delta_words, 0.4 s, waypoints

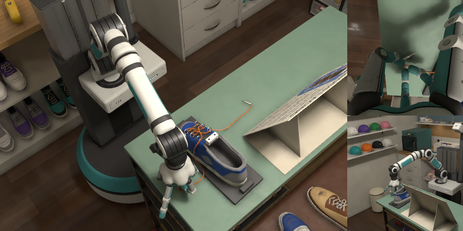R -72 1095 508, 2 100 -1, 99 -2 -16, 14, tips 0 -15 131, 111 -36 131, 9 12 132, -9 12 132, -112 -36 130. Base. Camera 1114, -7 81 58, 100 8 0

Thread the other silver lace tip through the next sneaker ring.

R left 3 down 19 away 3 cw 1 tipleft 1 open 1t500500501i500500500m501500501r499500501l498500498 B500500500
